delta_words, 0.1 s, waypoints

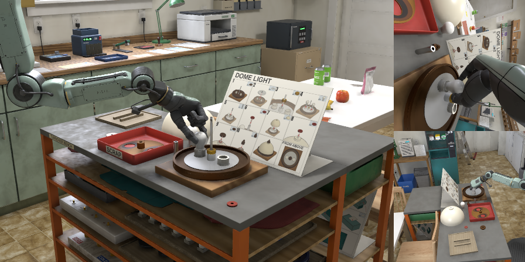R 3 493 1434, 52 79 -32, 52 0 85, 22, tips 19 27 148, 20 84 149, 9 52 78, -13 50 70. Base. Camera 606, 0 31 95, 100 1 0

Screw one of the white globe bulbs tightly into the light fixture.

R down 1 away 1 cw 14 close 15t501512498i501489498m500502498r500502497 B500500500
